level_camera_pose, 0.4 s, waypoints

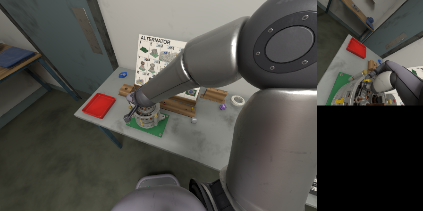R -112 438 299, -4 100 3, -65 -5 76, 1, tips 13 30 105, 13 49 106, 5 37 56, -9 35 49. Base. Head -6 54. Camera 614, 0 81 58, 100 0 0
R472609325496600503435495576001t500500500i500500500m500500500r500500500 B500500500 E500500

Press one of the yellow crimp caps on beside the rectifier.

R472609325496600503435495576009t500495500i499506500m500500502r500500501
